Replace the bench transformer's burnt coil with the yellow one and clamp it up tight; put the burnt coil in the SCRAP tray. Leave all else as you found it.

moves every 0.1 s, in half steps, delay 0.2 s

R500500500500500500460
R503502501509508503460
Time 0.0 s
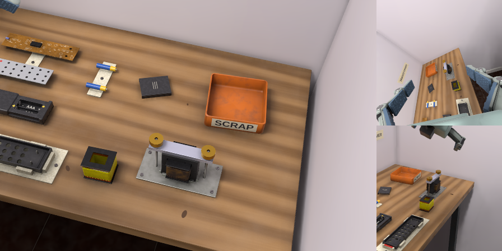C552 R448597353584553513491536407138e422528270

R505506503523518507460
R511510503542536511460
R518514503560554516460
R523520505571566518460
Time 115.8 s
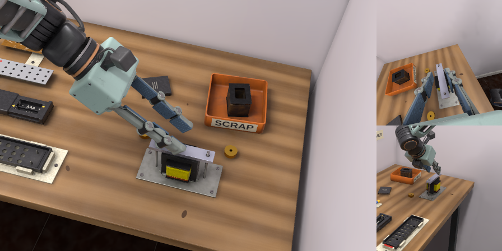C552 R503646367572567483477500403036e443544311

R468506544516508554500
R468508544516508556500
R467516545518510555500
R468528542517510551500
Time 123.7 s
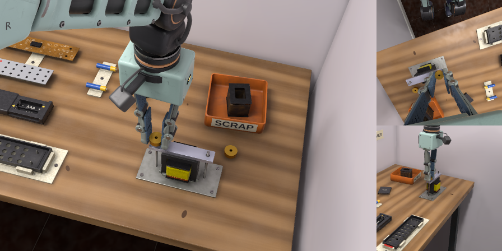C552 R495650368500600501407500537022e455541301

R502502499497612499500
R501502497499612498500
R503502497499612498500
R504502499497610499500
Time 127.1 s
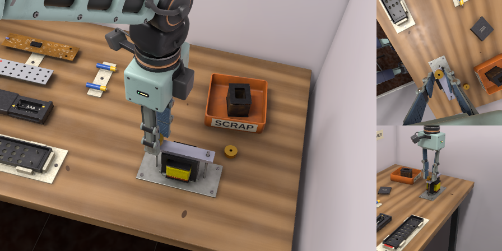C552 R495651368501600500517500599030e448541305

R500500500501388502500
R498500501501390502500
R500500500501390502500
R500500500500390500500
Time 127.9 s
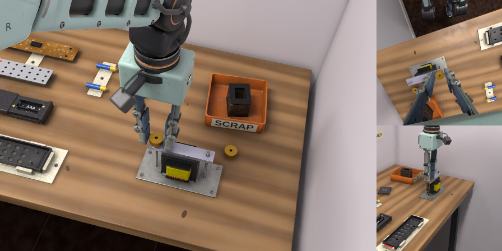C552 R495650368500600500401500515030e455541300

R500500500500390500500
R500500500501390502500
R500500500501390502500
R500500500500390500500
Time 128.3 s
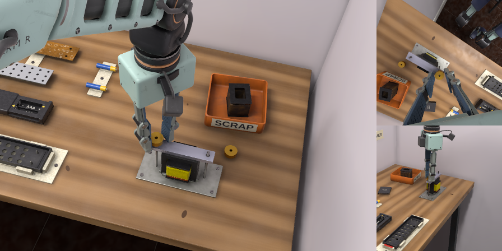C552 R495650368500600500430500428030e461542297

R500500500500390500500
R500500500501390502500
R500500500501388502500
R500500500503406501488
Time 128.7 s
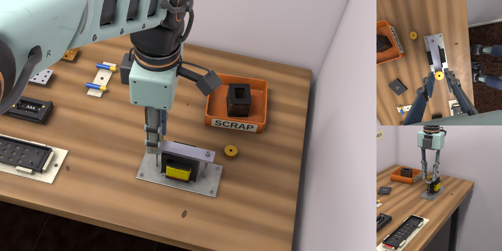C552 R495650368500600500508500400030e466543295

R500500500502450499500
R500500500500486500500
hold
R499500498500518500500
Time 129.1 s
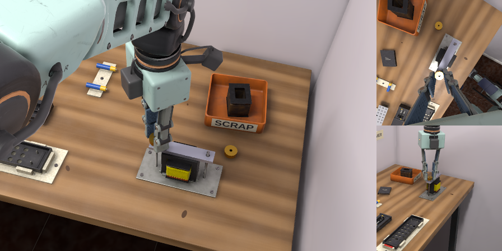C552 R495650368500600500549500413022e468544293

R499500498500562500495
R499500498498598501500
R500500500497610499500
R500500500497612499500
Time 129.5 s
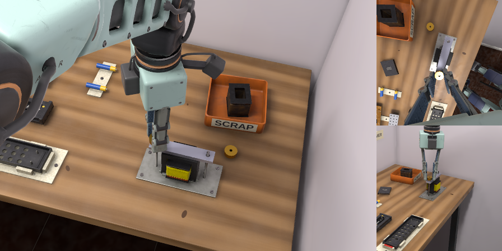C552 R495650368500600500510500401022e466543294

R500500500499610498500
R500500500499612498500
R500500500497610499500
R500500500497610499500
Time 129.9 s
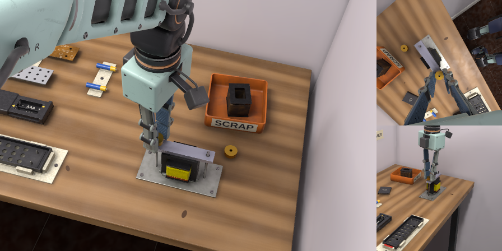C552 R495650367500600500432500427022e460542297

R500500500499610498500
R502500499500610500500
R502500499499612498500
R503500501499612498500
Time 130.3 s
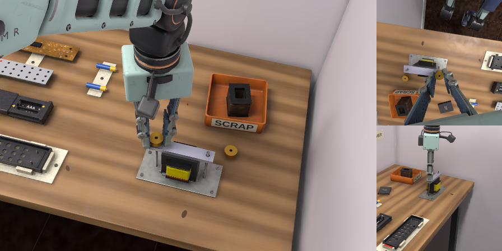C552 R495650367500600500400500491022e457541299

R503500501499610498500
R502500499499612498500
R504500499499612498500
R504500499499610498500
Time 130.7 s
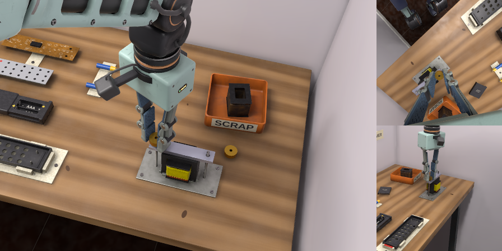C552 R495650368499600501436499577022e452541303

R504500499497610499500
R504500499497612497500
R504500499497610497500e485502511
R506500498499612498500
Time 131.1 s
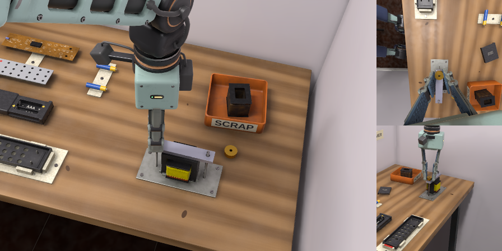C552 R495650368499600501504499600022e449541305

R505500496499610498500
R505500496497610499500
R505498496497612499500
R505498496497612497500
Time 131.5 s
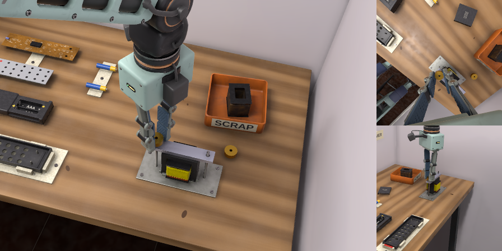C552 R495651368499600501583500555022e444542308

R505498496497612497500
R505498496499594496500
R505498496499552498500
hold
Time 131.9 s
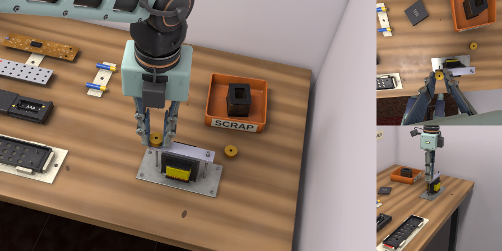C552 R495651368499600500599501486022e440543311

hold
R500500500500500500500
hold
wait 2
R502500499500498500510
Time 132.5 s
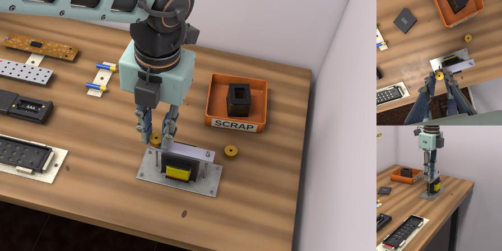C552 R495651368499600500596501472022e439543312

R500500500500500500509
R500500500500500500500
hold
hold
R501500497499470498500
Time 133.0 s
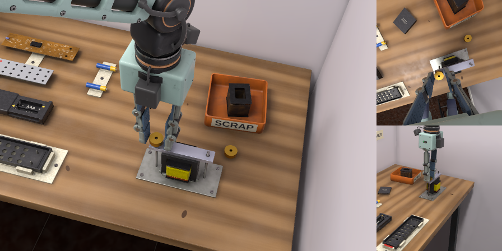C552 R495651368499600501596501472031e439543312

R503500497499424498500
R501498497500396500500
R502498499499390503500
R500500500499390503500
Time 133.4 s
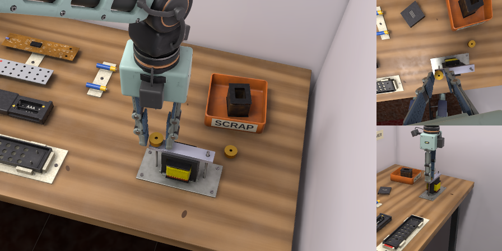C552 R495651368500600500600500510031e441542310

R500502500501388502500
R500500500501390502500
R500500500501388502500
R498500501501388502500
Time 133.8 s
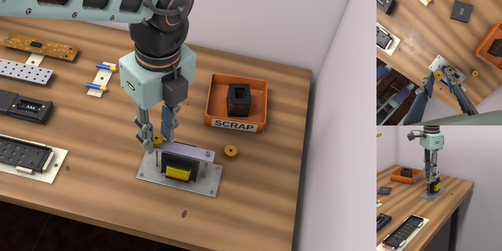C552 R495651368500600500567500574031e445542308

R500500500501390502500
R500500500500390500500
R500500500500390500500
R498500501501390502500
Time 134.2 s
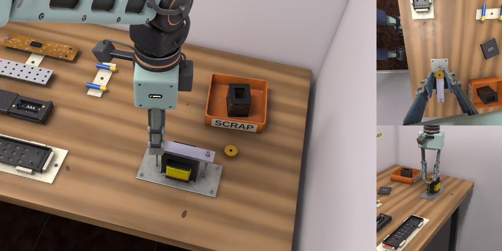C552 R495650368500600500479500598031e450541304

R500500500501388502500
R500500500501390502500
R500500500501390502500
R500500500501390502500
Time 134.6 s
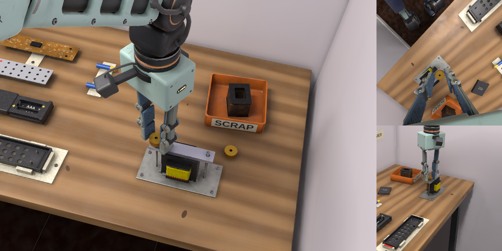C552 R495650367500600500413500549031e454541301

R500500500500390500500
R500500500500390500500
R500500500501388502500
R500500500501390502500
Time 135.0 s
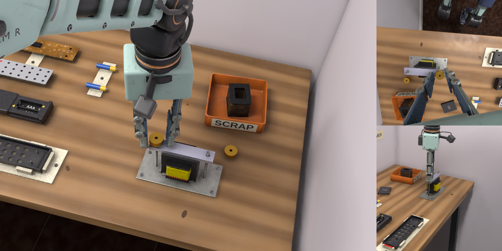C552 R495650368500600500405500467031e459541298

R498500501500388500500
R498500501500388500500
R500500500501390502500
R502500499501390502500
